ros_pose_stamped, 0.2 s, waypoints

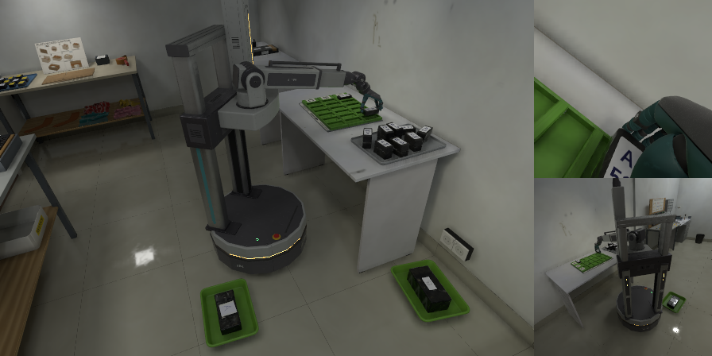R 586 466 793, -1 0 -100, 81 59 0, 87, tips 15 -4 122, 21 98 121, 4 97 123, -13 96 120, -28 93 102. Base. Camera 701 -1399 1587, -33 75 -57, 93 35 -8
pose: {position: {x: 0.5858, y: 0.4660, z: 0.7927}, orientation: {x: -0.454, y: -0.891, z: 0.001, w: 0.003}}
gripper: {position: 0.0867}
thumb: {thumb_x: 0.0154, thumb_y: -0.0043, thumb_z: 0.1221}
index: {index_x: 0.0212, index_y: 0.0977, index_z: 0.1209}
middle: {middle_x: 0.0041, middle_y: 0.0971, middle_z: 0.1231}
ring: {ring_x: -0.0126, ring_y: 0.0964, ring_z: 0.1196}
little: {little_x: -0.0284, little_y: 0.0933, little_z: 0.1024}
base: {forward: 0.0000, left: 0.0000, turn_left: 0.000}

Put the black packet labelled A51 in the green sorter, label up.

pose: {position: {x: 0.5861, y: 0.4665, z: 0.7923}, orientation: {x: -0.454, y: -0.891, z: 0.001, w: 0.004}}
gripper: {position: 0.0719}
thumb: {thumb_x: 0.0156, thumb_y: 0.0095, thumb_z: 0.1229}
index: {index_x: 0.0210, index_y: 0.0912, index_z: 0.1226}
middle: {middle_x: 0.0042, middle_y: 0.0950, middle_z: 0.1232}
ring: {ring_x: -0.0124, ring_y: 0.0931, ring_z: 0.1203}
